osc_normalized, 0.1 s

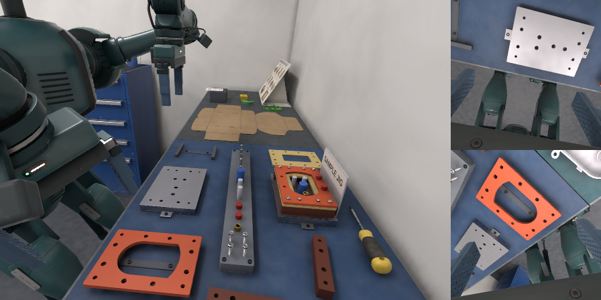R 348 -343 1001, 9 34 -94, -58 -75 -33, 110. L 348 54 1059, 0 0 -100, 0 -100 0, 110. Base. Camera 522 -551 1202, -5 90 -43, 100 7 4

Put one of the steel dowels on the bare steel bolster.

[0.038, 0.044, -0.025, 0.020, 0.024, -0.005, -1.00, 0.000, 0.000, 0.000, 0.000, 0.000, 0.000, -1.00, 0.000, 0.000, 0.000]
